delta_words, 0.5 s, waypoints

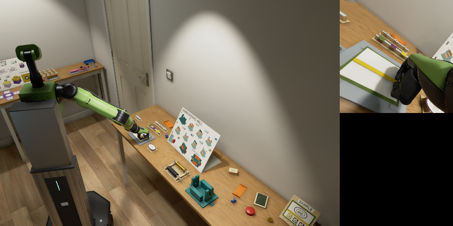R -226 1381 1671, 7 100 1, 83 -7 55, 0, tips 17 34 106, 19 55 108, 6 43 69, -10 41 61. Base. Camera 1390, -1 56 83, 100 2 0

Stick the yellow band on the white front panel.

R right 0 tipaway 0 open 9t500494500i499509499m500500502r500500502 B500500500
